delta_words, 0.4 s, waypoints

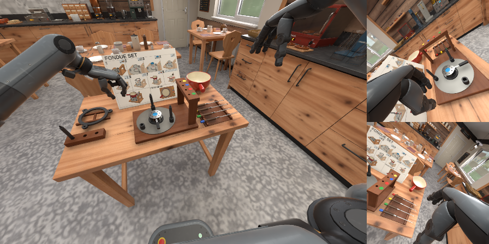R 260 125 420, 0 100 0, -13 0 99, 96, tips 17 -13 122, 29 106 123, 6 107 125, -18 107 121. L -299 308 479, 2 100 3, -82 3 -56, 26, tips 17 -26 124, 25 -68 125, 6 -68 125, -13 -40 66. Base. Camera 1285, 0 71 70, 100 0 0

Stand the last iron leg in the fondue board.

R right 0 L left 128 up 2 near 78 tipnear 1 close 1t500500500i500500500m500500500r500500499 B500500500
